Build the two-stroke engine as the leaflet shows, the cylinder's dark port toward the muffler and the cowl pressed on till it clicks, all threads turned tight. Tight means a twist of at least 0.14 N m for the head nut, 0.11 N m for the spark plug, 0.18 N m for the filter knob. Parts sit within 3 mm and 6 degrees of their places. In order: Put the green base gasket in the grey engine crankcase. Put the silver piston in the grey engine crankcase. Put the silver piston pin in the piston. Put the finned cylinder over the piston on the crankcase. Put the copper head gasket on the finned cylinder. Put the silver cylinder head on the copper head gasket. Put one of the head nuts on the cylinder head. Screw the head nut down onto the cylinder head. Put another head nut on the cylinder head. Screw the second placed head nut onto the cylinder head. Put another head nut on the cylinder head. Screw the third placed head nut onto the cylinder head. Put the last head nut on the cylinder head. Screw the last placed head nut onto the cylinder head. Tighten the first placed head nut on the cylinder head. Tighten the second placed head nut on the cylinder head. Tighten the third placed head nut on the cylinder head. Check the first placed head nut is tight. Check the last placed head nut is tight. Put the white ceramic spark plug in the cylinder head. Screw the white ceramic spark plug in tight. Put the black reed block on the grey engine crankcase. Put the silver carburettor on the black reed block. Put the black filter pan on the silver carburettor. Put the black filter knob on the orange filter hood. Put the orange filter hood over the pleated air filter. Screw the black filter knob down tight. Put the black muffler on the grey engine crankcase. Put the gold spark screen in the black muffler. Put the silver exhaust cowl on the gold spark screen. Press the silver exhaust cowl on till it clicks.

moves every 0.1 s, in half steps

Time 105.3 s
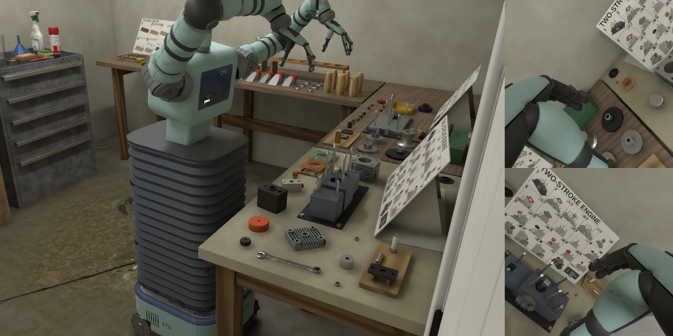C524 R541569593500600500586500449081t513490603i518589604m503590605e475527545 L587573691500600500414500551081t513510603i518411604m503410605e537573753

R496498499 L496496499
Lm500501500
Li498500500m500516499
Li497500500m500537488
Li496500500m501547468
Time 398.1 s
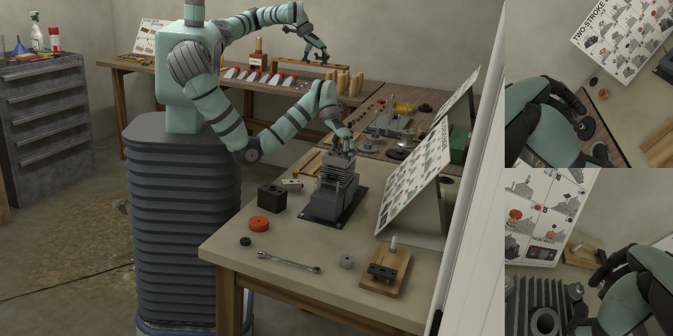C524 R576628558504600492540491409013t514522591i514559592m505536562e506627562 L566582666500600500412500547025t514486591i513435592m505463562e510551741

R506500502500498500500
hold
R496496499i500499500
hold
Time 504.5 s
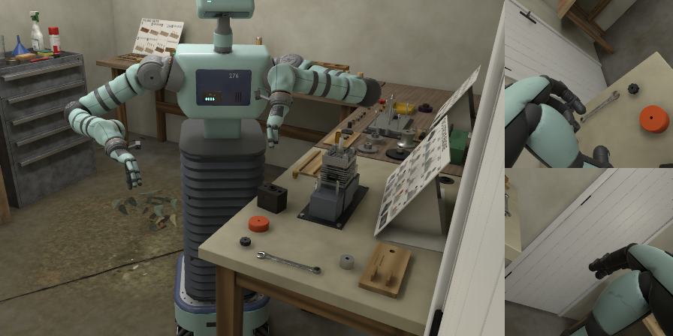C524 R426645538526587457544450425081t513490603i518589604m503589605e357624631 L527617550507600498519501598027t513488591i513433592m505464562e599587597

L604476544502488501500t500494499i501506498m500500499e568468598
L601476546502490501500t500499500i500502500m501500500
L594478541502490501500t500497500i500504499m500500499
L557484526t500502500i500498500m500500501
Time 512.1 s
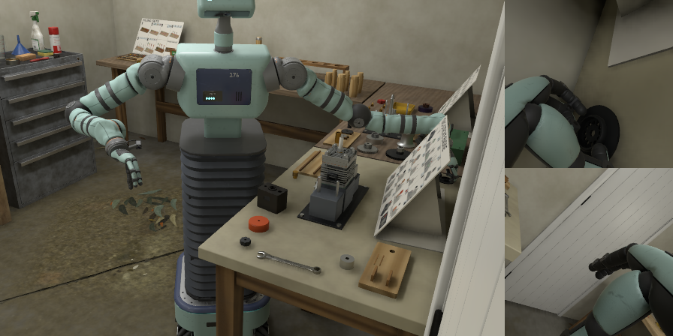C524 R426645538525587457544450425081t513490603i518589604m503589605e358624631 L685673620500600500462500593025t513486590i513435591m505464562e608625654

L498496501500498500500t501496500i501505500
hold
Li501505500
L499498502t500498500i500505500
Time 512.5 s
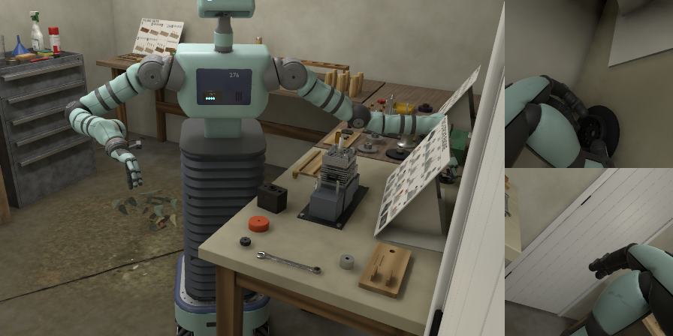C524 R426645538525587457544450425081t513490603i518589604m503589605e358624631 L685673620500600500461500592019t514483590i514440591m505464562e608626654

Lt500501500i499500500
Li500502500
Lt500498499i501503499m500500497
Lt500499500i500502500
Lt500498500i500503500
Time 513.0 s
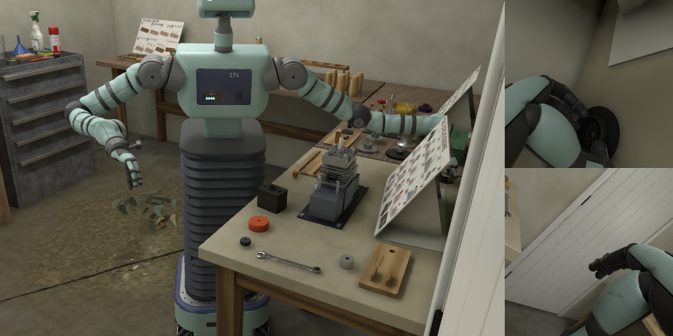C524 R426645538525587457544450425081t513490603i518589604m503589605e358624631 L686673620500600500461500592019t514483590i514441591m505464560e608625654

Li500503499m500500498
Lm500500498
L498498501500502500500
hold
hold
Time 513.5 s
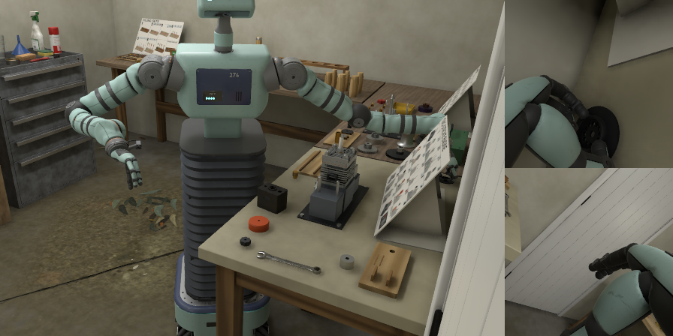C524 R426645538525587457544450425081t513490603i518589604m503589605e358624631 L685673620500600500462500593019t514483591i514440592m505464557e608625654

L500496500500498500500
hold
hold
hold
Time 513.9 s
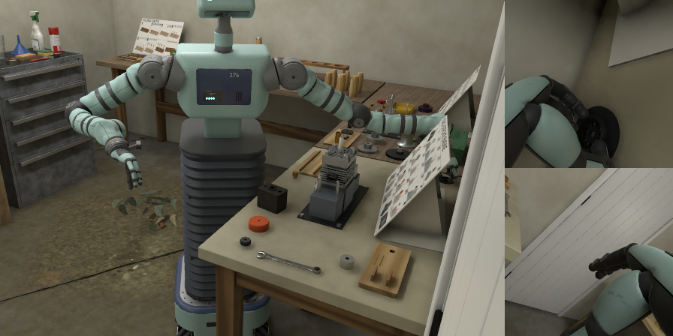C524 R426645538525587457544450425081t513490603i518589604m503589605e358624631 L686673620500600500461500592019t514483591i514440592m505464557e608625654

L497464503
L496432501
L488420498500502500500
L482416497500504500500t500498499i501504499m500499499
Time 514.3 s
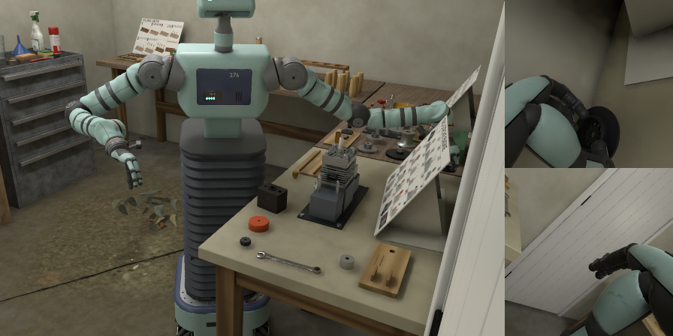C524 R426645538525587457544450425081t513490603i518589604m503589605e358624631 L684659620500600500462500593018t514483591i514441591m505464557e608625656

L480416496500504500500t500497499i501505499
L480416496500506500500t500496499m500499498
L480416496498506501500e510484503
L480416496498506501500t500496498m500500498
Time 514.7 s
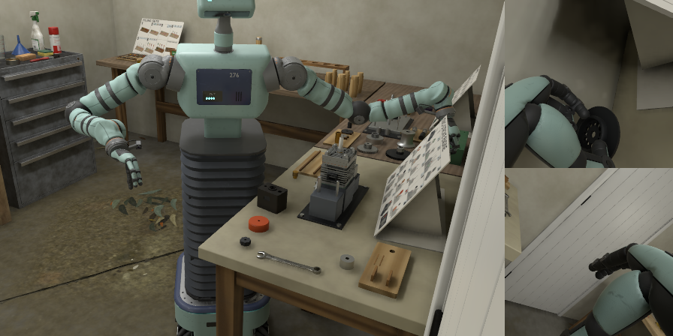C524 R426645538525587457544450425081t513490603i518589604m503589605e358624631 L680641618501600500466500594019t514483591i514441592m505462555e609623659

L480416496499506502500
L480416496499506502500
L478416495499506502500
L478416495
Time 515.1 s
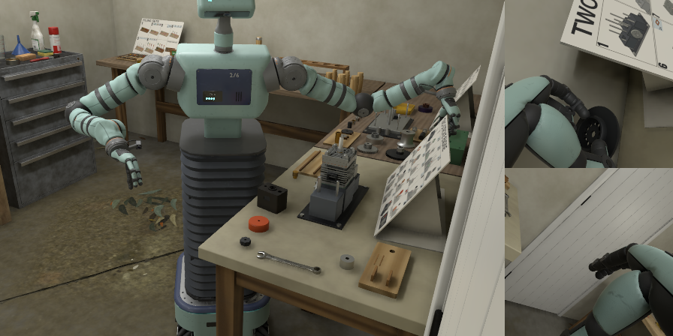C524 R426645538525587457544450425081t513490603i518589604m503589605e358624631 L676623617500600500470500595019t514482591i514440592m505463554e612616661

L480416496500504500500
L476418495500508500500e513458504
L467426492499510502500
L455438488499512502500
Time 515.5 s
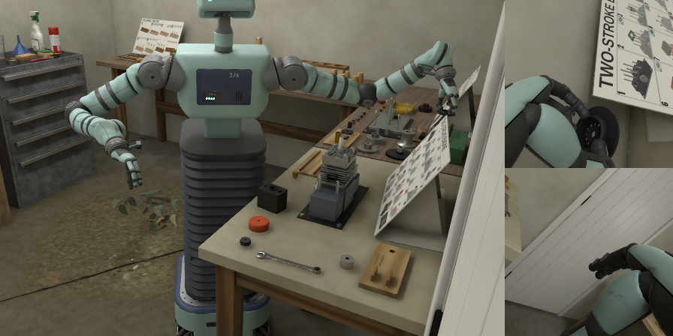C524 R426645538525587457544450425081t513490603i518589604m503589605e358624631 L669607615500600500476500597019t514482591i514440592m505463554e615607663

L440462484500516500500
L427486480500520500500
L421504478499522502500
L421512478499522504500e488526517
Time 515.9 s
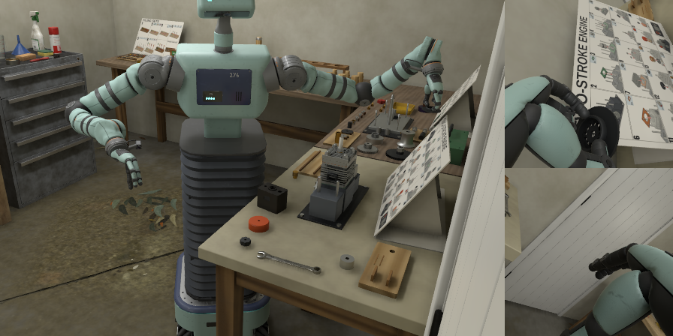C524 R426645538525587457544450425081t513490603i518589604m503589605e358624631 L654605610501600501490499600019t514482591i514440592m505463554e613608669

L423520479499522502500e486534510
L425526479498522501500
L425530479499522504500
L425532479499520504500
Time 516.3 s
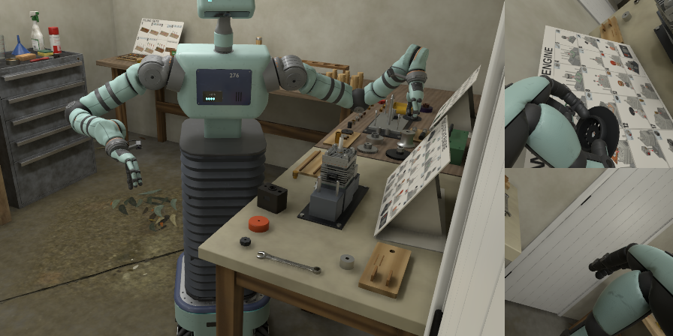C524 R426645538525587457544450425081t513490603i518589604m503589605e358624631 L637611605501600501506499600019t514482591i514440592m505463554e610615671

L427532480499520502500e483536501
L427532480499522502500e483538495
L425532477499522502500
L425530477499520502500
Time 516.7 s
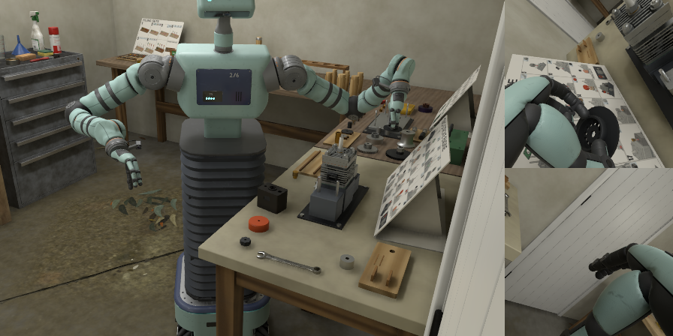C524 R426645538525587457544450425081t513490603i518589604m503589605e358624631 L621619600501600501522499598019t514482591i514440592m505463554e607622671

L427530480498520501500
L427532480498520501500e481536488
L427532480499520502500e482536482
L427532478499520502500e482532482
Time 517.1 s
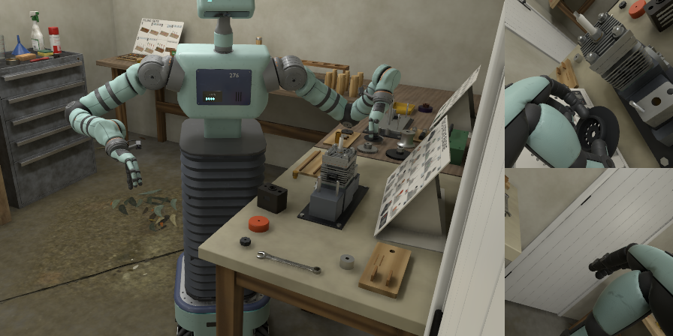C524 R426645538525587457544450425081t513490603i518589604m503589605e358624631 L605627595501600501536499593019t514482591i514440592m505463554e603629669

L429534478499522502500e481532482
L434534482499520502500e477534480
L457538489499512502500
L482536497
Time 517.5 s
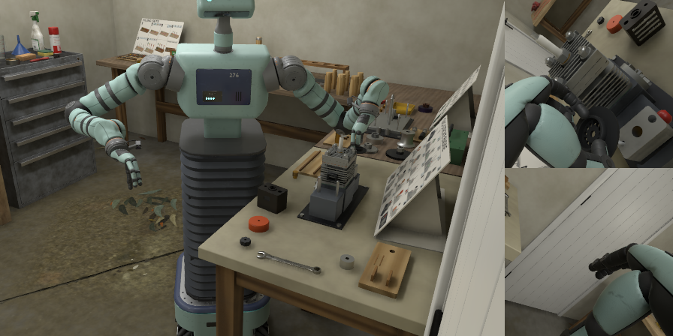C524 R426645538525587457544450425081t513490603i518589604m503589605e358624631 L593635592501600501547499588019t514482591i514440592m505463554e598636666

L496522501
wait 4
L499498502
L501498502
hold
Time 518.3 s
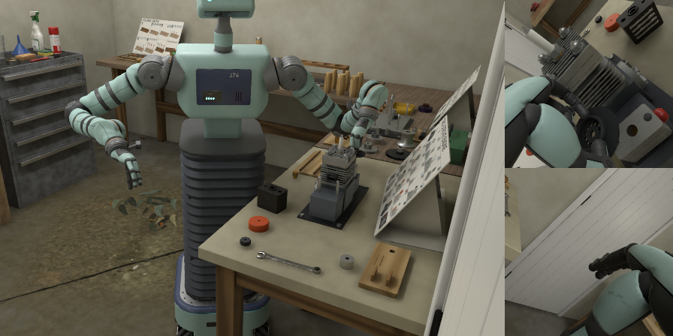C524 R426645538525587457544450425081t513490603i518589604m503589605e358624631 L593637592500600500547500588019t514482591i514440592m505463554e596639666

hold
hold
L501498504496500499500
L501498504494500498500
L501502504
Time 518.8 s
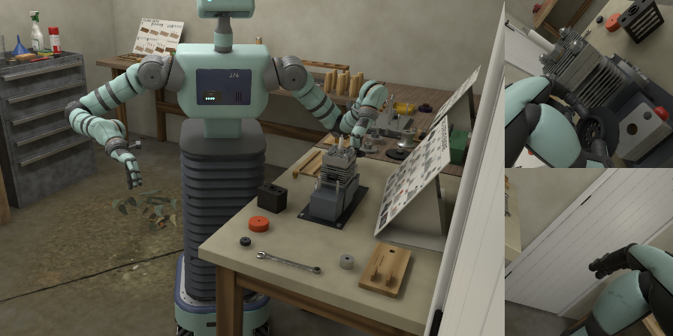C524 R426645538525587457544450425081t513490603i518589604m503589605e358624631 L594637592501600498547501588019t514482591i514440592m505463554e595640666

L499508502
L499512502
L499512502
L499506502t499497499i501506497
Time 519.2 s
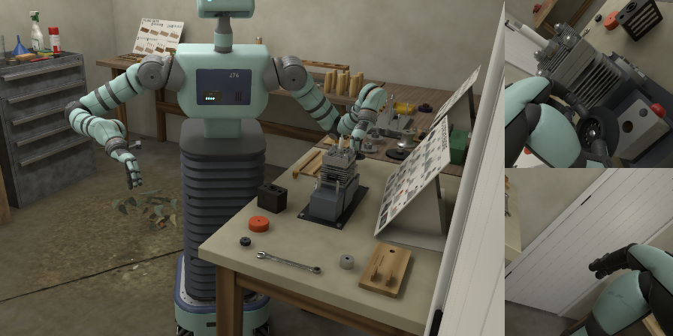C524 R426645538525587457544450425081t513490603i518589604m503589605e358624631 L594640592501600498547501588019t514482591i514440592m505463554e592642666

hold
hold
L499504502505500506500
L502510501507500512500
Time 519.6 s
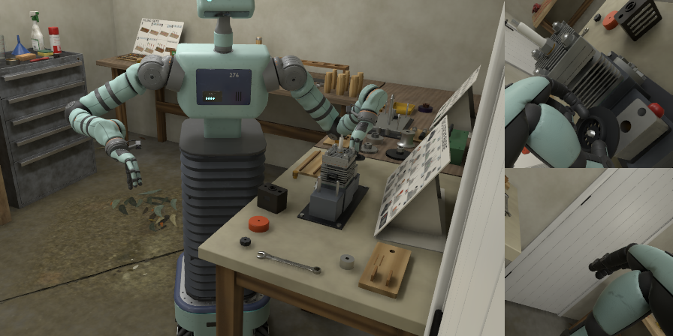C524 R426645538525587457544450425081t513490603i518589604m503589605e358624631 L593641592499600500547501588019t514483591i514440592m505463554e593642667

L504512501508500515500e502500494
L502514501509500513500
L502514501507500511500
L502510501505500510500
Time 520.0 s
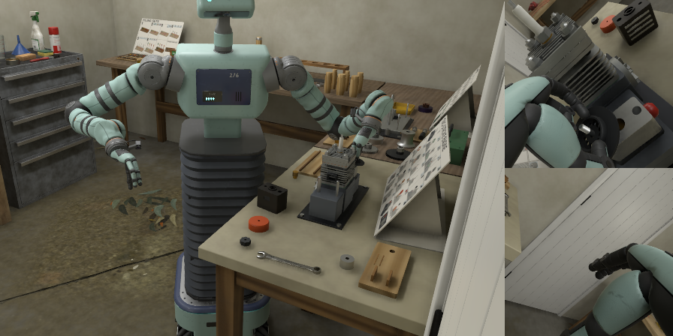C524 R426645538525587457544450425081t513490603i518589604m503589605e358624631 L594645592489599506547500588019t514483591i514440592m505463554e593642666

L501512502
L499514502501500502500
L499508502
hold
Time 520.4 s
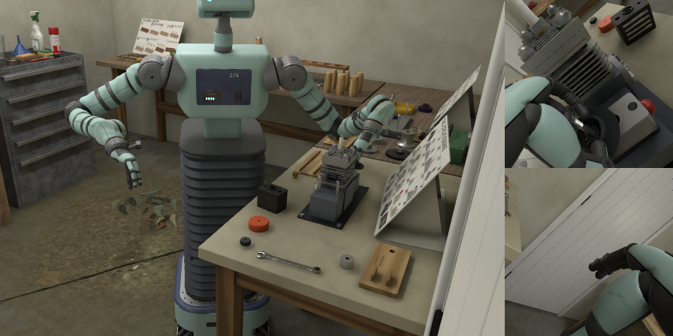C524 R426645538525587457544450425081t513490603i518589604m503589605e358624631 L594647592486599507547500588019t514483591i514440592m505463554e592643666

hold
Lt500497499i500504499
L501498502500502500500t500499500i500501500
Lt500501500i500499500
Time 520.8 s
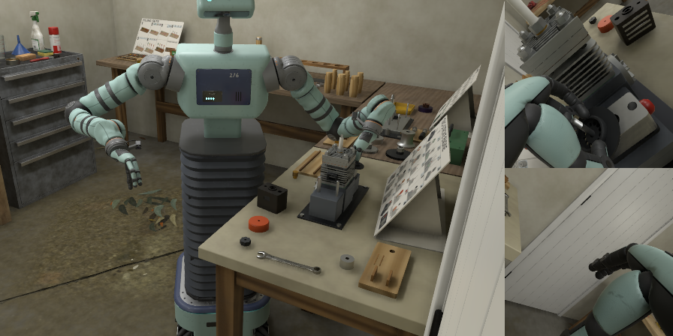C524 R426645538525587457544450425081t513490603i518589604m503589605e358624631 L594647592486599507547500588019t514483591i514440592m505463554e592642666

L499498502500498500500t500502500i500499500
Lt500503500i500498500
Lt500504500i500496500
Li500496500
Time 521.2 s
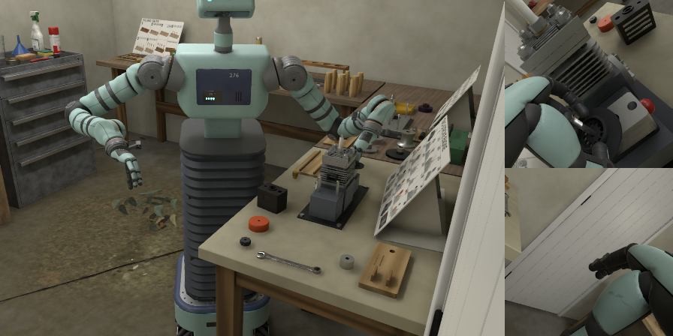C524 R426645538525587457544450425081t513490603i518589604m503589605e358624631 L594648592486599507547500588023t514486591i514438592m505463554e592643666

hold
L499492502
L499470502t499500500
L499446502e534468498
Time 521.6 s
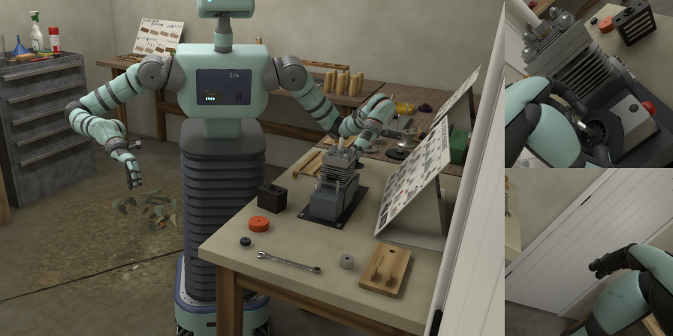C524 R426645538525587457544450425081t513490603i518589604m503589605e358624631 L594645592486599507547500588026t513487591i514435592m505463554e594641666

L499428502m500501503e544456494
L499420502i499499500m500500505e547444496
L499426502m500501506e542446494
L499436502m500500505
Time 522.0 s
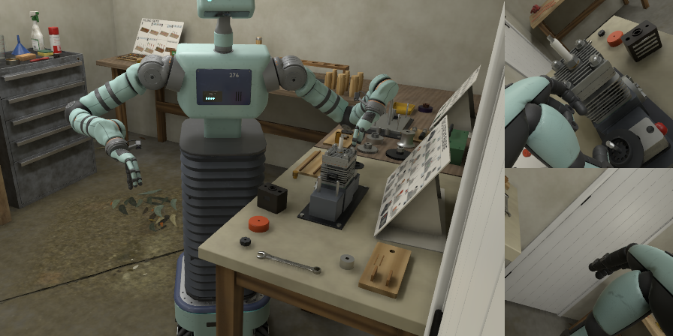C524 R426645538525587457544450425081t513490603i518589604m503589605e358624631 L594629592486599507547500589026t513487591i514435592m505463559e604629665

L499450502
L499462502
L499478502m500500501
hold
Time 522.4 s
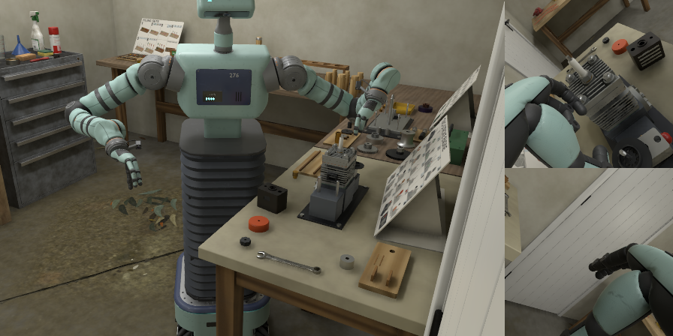C524 R426645538525587457544450425081t513490603i518589604m503589605e358624631 L594621592486599507547500588026t513487591i513435592m505463562e608623665

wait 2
Lt501500500i500499501
Lt501503506i500494508m500499510
Lt502511512i501486513m499491527
Lt502519512i503482511m498467540
